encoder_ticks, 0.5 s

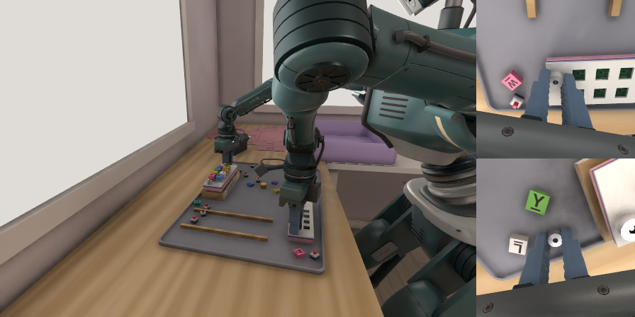R joints 91 45 -115 77 -83 66 -128, 527 -309 18, -1 1 -100, 36 93 0, 15. L joints 105 25 -127 127 -97 58 -103, 307 96 41, -1 1 -100, -39 -92 0, 14. Torso joints 338. Base. Camera 376 629 390, 11 -94 -33, -99 -12 0
3080,2559,736,2930,1101,2798,589,15,3238,2332,599,3489,941,2704,872,14,338,0,0,2048

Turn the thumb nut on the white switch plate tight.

3080,2560,736,2930,1101,2799,589,9,3251,2321,587,3489,945,2692,531,29,337,0,0,2048
